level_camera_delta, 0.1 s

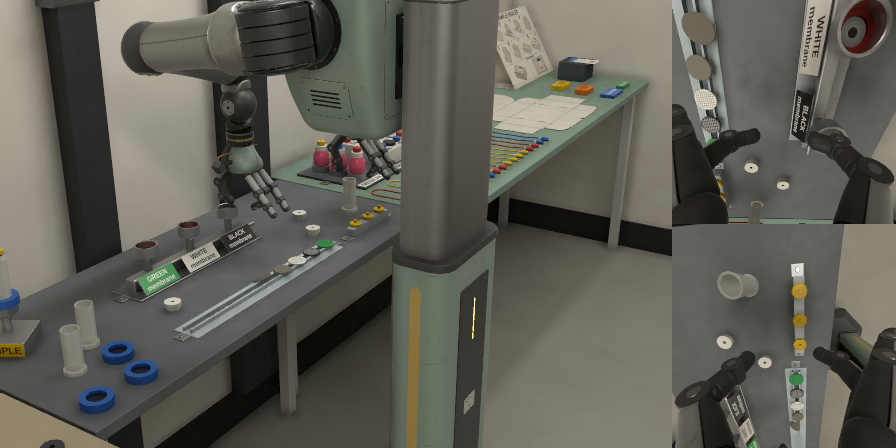R 39 664 1980, 0 100 0, 84 0 -54, 65, tips 0 -42 141, 23 102 130, 0 41 142, -23 102 130. L -215 692 1816, -1 100 0, -84 -1 54, 49, tips 0 34 130, 23 -103 129, 0 -33 132, -23 -102 129. Base. Camera 806, 0 38 93, 100 1 0

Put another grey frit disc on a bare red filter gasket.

R500500500500500500501t500499500i500502498m500500500r500502498 L528515464500500500501t500500500i500500500m500500499r500501500 B500500500
